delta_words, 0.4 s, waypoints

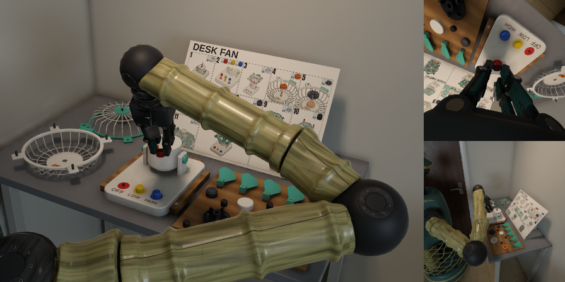R -91 567 1009, 11 91 40, -97 2 22, 19. Camera 1543, 2 49 87, 100 -4 0

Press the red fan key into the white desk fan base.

R left 82 down 27 away 19 tipaway 0 close 9
